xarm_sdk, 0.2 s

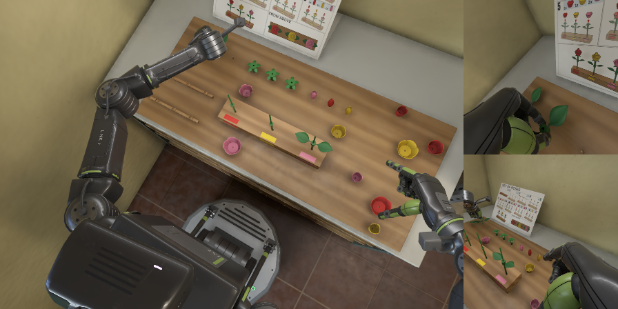R 419 -318 278, -9 53 -84, 95 30 8, 72, tips 15 -12 123, 16 105 124, 6 44 74, -10 40 66, -22 39 60. L 648 309 63, 11 -5 -99, -44 -90 -1, 1, tips 15 -36 124, 16 -59 125, 7 -44 66, -10 -41 59, -21 -40 53. Base. Camera 231 -142 1017, 12 22 -97, 49 -86 -14
right.set_servo_cartesian([419.3, -317.7, 277.5, 174.5, -31.9, 110.2])
right.set_gripper_position(636)
right.move_thumb(15.1, -12.3, 123.0)
right.move_index(15.6, 105.5, 123.8)
right.move_middle(5.9, 43.6, 74.3)
right.move_ring(-10.2, 40.5, 65.9)
right.move_little(-21.6, 39.1, 59.8)
left.set_servo_cartesian([647.6, 309.4, 63.2, -179.5, -6.9, -26.0])
left.set_gripper_position(6)
left.move_thumb(14.8, -35.9, 124.3)
left.move_index(15.7, -59.1, 125.0)
left.move_middle(6.5, -44.2, 66.1)
left.move_ring(-10.2, -41.1, 58.6)
left.move_little(-21.1, -39.9, 53.0)
base.move(0.0, 0.0, 0.0)

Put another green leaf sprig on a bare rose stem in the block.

right.set_servo_cartesian([419.2, -317.8, 277.3, 174.5, -31.9, 110.2])
right.set_gripper_position(635)
right.move_thumb(14.9, -12.0, 123.1)
right.move_index(15.8, 105.6, 124.2)
right.move_middle(5.9, 43.6, 74.2)
right.move_ring(-10.2, 39.8, 66.0)
right.move_little(-20.8, 38.7, 59.4)
left.set_servo_cartesian([628.6, 272.9, 91.3, -179.5, -6.9, -35.0])
left.set_gripper_position(0)
left.move_thumb(15.9, -44.1, 121.6)
left.move_index(16.5, -52.8, 123.0)
left.move_middle(6.5, -44.2, 64.5)
left.move_ring(-10.2, -41.9, 57.8)
left.move_little(-20.5, -39.9, 52.7)
base.move(-0.1, 0.2, 0.0)
